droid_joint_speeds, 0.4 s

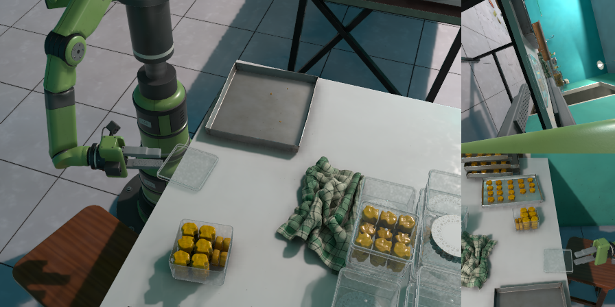R joints 42 111 54 25 118 -112, 355 -34 677, 27 96 -1, 8 -2 100, 32. Camera 1239 -70 1626, -66 15 -73, 23 97 0

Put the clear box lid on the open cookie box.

[-0.17, 0.05, -0.10, 0.05, 0.04, -0.13, 0.69]
